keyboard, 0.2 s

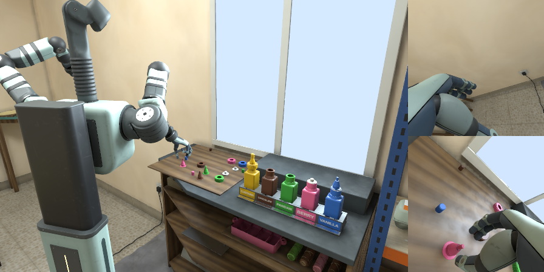R -122 526 1255, 0 100 0, 93 0 36, 36, tips 13 15 105, 20 64 105, 5 63 105, -9 34 55. L -608 199 1344, 0 100 0, -10 0 -99, 81, tips 13 10 103, 18 -89 104, 3 -89 105, -11 -90 102. Base. Camera 593, -1 32 95, 100 2 0

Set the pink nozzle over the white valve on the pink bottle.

R> d2 f1
